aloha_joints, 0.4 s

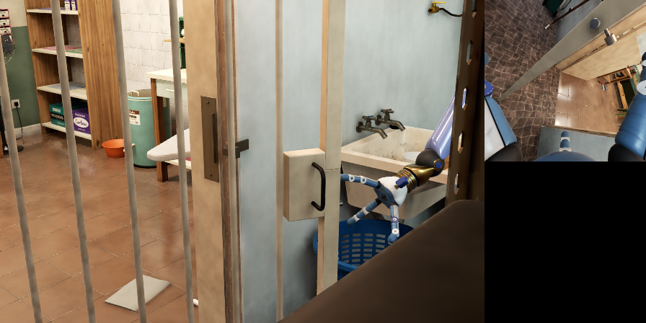R joints -108 0 -34 142 16 -27 59, 218 466 956, 35 84 -42, 92 -23 31, 142, tips 0 -109 127, 95 55 129, -96 55 129. Torso joints 394. Camera -498 1661 1549, 65 -70 -31, -74 -67 -2
[-1.892, -0.006, -0.585, 2.470, 0.272, -0.472, 1.027, 1.00, 0.000, -0.109, 0.127, 0.095, 0.055, 0.129, -0.096, 0.055, 0.129, 0.394]

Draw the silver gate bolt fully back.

[-1.766, 0.228, -0.695, 2.300, -0.682, -0.526, 1.802, 1.00, 0.000, -0.109, 0.127, 0.096, 0.055, 0.129, -0.096, 0.055, 0.129, 0.393]
